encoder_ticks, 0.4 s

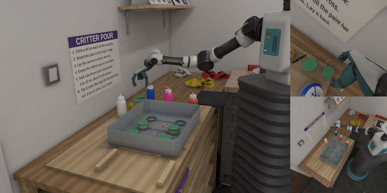R joints 28 48 62 28 -63 22, 486 -663 125, 0 1 -100, 77 -64 -1, 68, tips 15 5 124, 24 88 126, 6 88 125, -10 40 66, -21 39 60. Torso joints 445. Base. Camera 878 871 568, -25 -92 -32, -96 28 -4
2362,2589,2758,2371,1330,2301,68,15,5,124,24,88,126,6,88,125,-10,40,66,-21,39,60,445,0,0,2048

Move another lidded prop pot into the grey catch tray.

2361,2564,2717,2346,1376,2296,68,15,5,124,24,89,125,6,89,125,-10,40,66,-21,39,60,445,0,0,2048
